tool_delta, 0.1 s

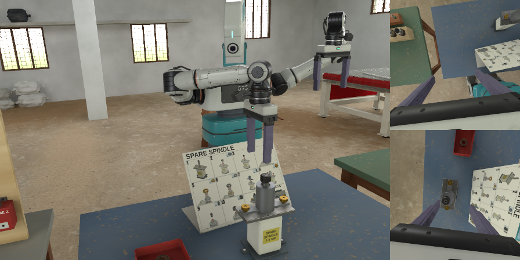R 190 360 914, 0 100 -1, -31 1 95, 90. L 550 212 1264, 0 100 0, -94 0 -33, 128. Base. Camera 689, -1 29 96, 100 4 0

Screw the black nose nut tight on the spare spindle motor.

R512558499499500482504 L500500500500500500500 B500500500
